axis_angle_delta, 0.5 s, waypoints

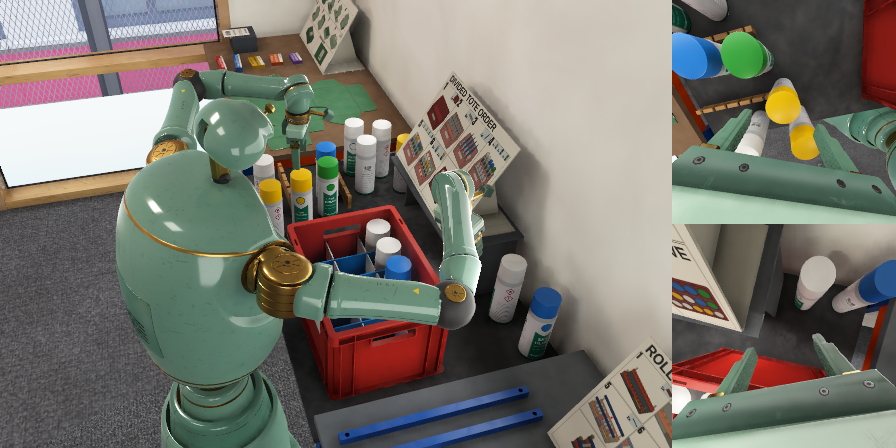R 588 -244 270, 34 0 -94, 9 -100 3, 78. L 485 310 264, 1 -1 -100, -72 -69 0, 86. Base. Camera -332 -957 1264, 46 61 -64, 80 -59 1

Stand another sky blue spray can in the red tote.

right position: 5.2 -11.8 -0.3; rotation: 0.03 -0.13 -0.99 21.6; gripper: 8.1
left position: 0.0 0.0 0.0
base: 0.0 0.0 0.0
